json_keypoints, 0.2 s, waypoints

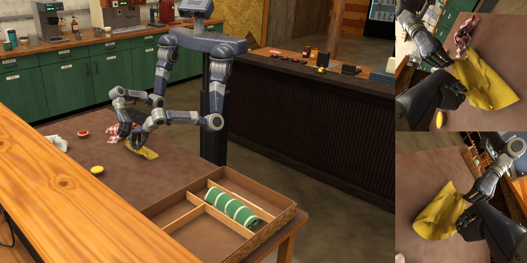R 536 -86 85, 33 1 -95, 4 100 2, 0, tips 15 45 122, 22 56 126, 5 51 123, -12 49 122, -28 52 110. L 549 57 68, 32 -3 -95, 3 100 -2, 0, tips 14 -45 122, 25 -52 126, 5 -47 124, -13 -47 121, -28 -49 109. Base. Camera 1514 1401 964, -65 -62 -44, -69 72 0
{"right": {"points": [497.3, -86.2, 198.9, 536.1, -95.5, 85.2, 536.9, -75.5, 85.6], "thumb": [14.9, 45.1, 121.9], "index": [21.9, 55.7, 125.7], "middle": [4.7, 51.4, 123.0], "ring": [-12.2, 49.4, 121.8], "little": [-27.6, 51.5, 109.5]}, "left": {"points": [510.4, 60.8, 181.4, 549.4, 66.8, 67.6, 548.8, 46.8, 68.1], "thumb": [14.4, -45.1, 121.9], "index": [25.3, -51.6, 126.0], "middle": [4.6, -47.2, 124.1], "ring": [-12.7, -46.9, 121.2], "little": [-27.9, -48.8, 109.5]}, "base": [0.0, 0.0, 0.000]}

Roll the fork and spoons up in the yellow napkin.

{"right": {"points": [465.2, -87.2, 199.5, 514.8, -96.7, 90.2, 515.6, -76.7, 90.7], "thumb": [16.9, 59.1, 115.0], "index": [19.7, 43.1, 120.4], "middle": [3.9, 50.3, 122.5], "ring": [-12.2, 49.3, 121.8], "little": [-27.5, 51.5, 109.5]}, "left": {"points": [481.1, 63.4, 181.1, 531.0, 69.1, 71.6, 530.3, 49.1, 72.1], "thumb": [17.5, -60.5, 114.9], "index": [20.2, -37.7, 120.0], "middle": [4.8, -43.5, 122.1], "ring": [-12.7, -46.7, 121.1]}, "base": [0.1, 0.0, 0.000]}
